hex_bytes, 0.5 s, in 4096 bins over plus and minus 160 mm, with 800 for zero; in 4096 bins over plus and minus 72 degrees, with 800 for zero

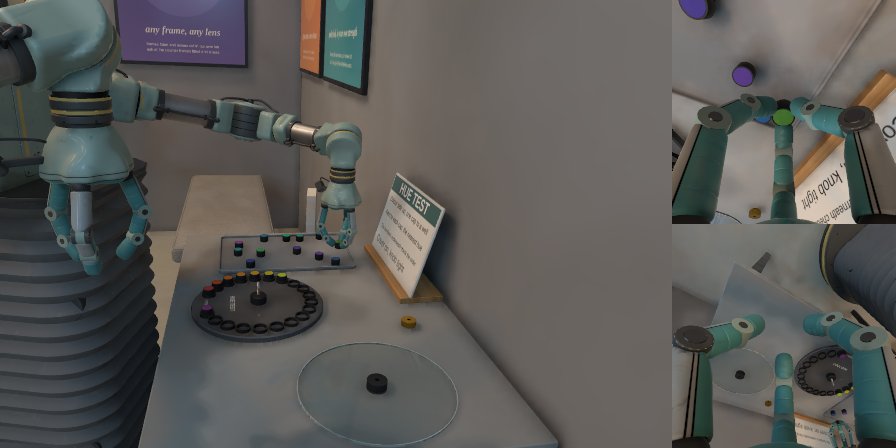R -266 237 544, 0 100 0, -21 0 98, 39, tips 0 -28 147, 24 14 147, -24 14 147. L 28 439 1136, 0 100 0, 41 0 91, 16, tips 0 15 146, 14 -8 146, -14 -8 146. Base. Camera 491, 1 33 94, 100 -5 0

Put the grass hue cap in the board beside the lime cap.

800800800800800800B898008008008008008008008008008A12BB7B77F87FA6E4FEB800800800800800800800800800800800800
